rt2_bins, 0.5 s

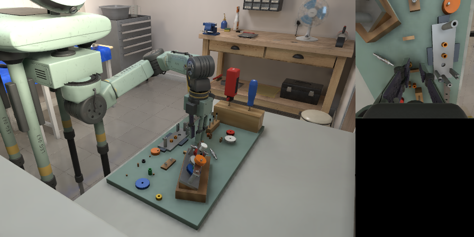R 590 163 911, -1 -1 -100, -99 15 1, 23. Base. Camera 941 -519 1384, -47 75 -47, 84 54 1

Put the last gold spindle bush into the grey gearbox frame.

0 136 129 125 129 128 114 206 128 128 128
